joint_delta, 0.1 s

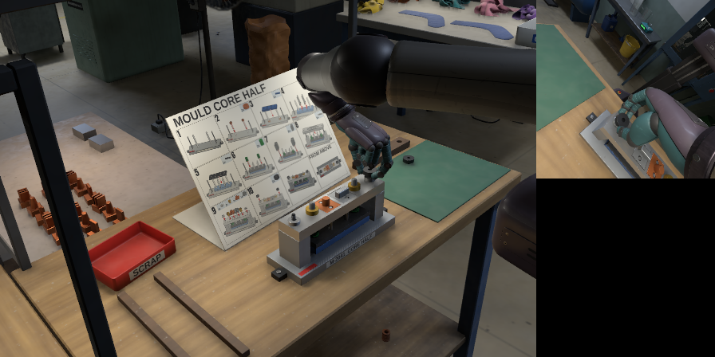R joints -35 90 -68 59 49 95 131, 567 7 128, 0 -1 -100, -86 -51 0, 18, tips 14 30 124, 25 64 125, 6 62 124, -10 43 56, -22 42 51. Torso joints 877. Base. Camera -212 664 702, 76 -41 -50, -50 -87 -6

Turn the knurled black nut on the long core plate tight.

R496500499504495494487485t506533486i496482493m499486493r500500500l501499501
